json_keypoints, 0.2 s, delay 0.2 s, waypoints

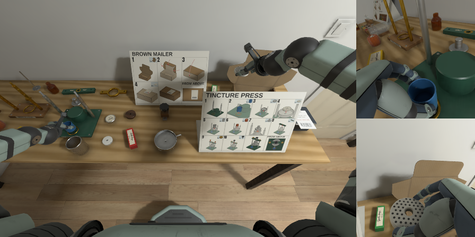R 655 -268 305, 42 43 -80, 71 -71 -1, 36, tips 13 5 104, 13 71 105, 5 38 53, -8 36 47. L 537 558 60, 55 -16 -82, -27 -96 1, 39, tips 13 -13 104, 20 -64 106, 5 -64 106, -8 -35 50. Base. Head 0 54. Camera 128 1 692, 59 0 -81, 0 -100 0
{"right": {"points": [604.6, -319.5, 401.2, 635.2, -247.9, 305.5, 675.1, -287.9, 305.1], "thumb": [12.9, 5.5, 104.3], "index": [12.9, 71.2, 105.2], "middle": [5.3, 37.8, 52.6], "ring": [-8.4, 35.8, 46.8]}, "left": {"points": [471.1, 577.7, 159.0, 528.7, 530.0, 60.8, 544.5, 586.6, 60.1], "thumb": [13.1, -12.7, 104.4], "index": [19.7, -64.4, 105.6], "middle": [5.3, -63.7, 105.5], "ring": [-8.4, -34.7, 49.8]}, "base": [0.0, 0.0, 0.000], "head": [0.000, 0.943]}

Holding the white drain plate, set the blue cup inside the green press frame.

{"right": {"points": [604.7, -320.5, 400.7, 640.9, -254.2, 305.1, 670.2, -283.5, 304.9], "thumb": [13.7, 17.1, 103.7], "index": [13.6, 60.0, 104.4], "middle": [5.3, 37.8, 52.5], "ring": [-8.4, 34.9, 47.6]}, "left": {"points": [470.2, 578.8, 152.8, 529.2, 536.5, 54.7, 541.8, 579.4, 54.0], "thumb": [12.9, -18.5, 104.1], "index": [20.1, -62.6, 105.2], "middle": [5.3, -59.8, 104.6], "ring": [-8.4, -34.8, 50.7]}, "base": [0.3, -0.1, 0.000], "head": [0.001, 0.940]}
